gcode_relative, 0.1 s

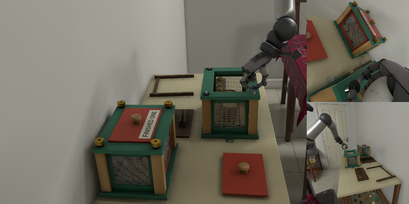R 469 41 176, 0 0 -100, 100 8 0, 8, tips 15 24 90, 15 52 91, 6 37 56, -8 35 50. Base. Camera 826 1042 661, -3 -90 -44, -99 8 -9

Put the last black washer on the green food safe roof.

G91 G1 X-0.1 Y0.0 Z-3.2 A0.0 B0.0 C0.2 S5.6
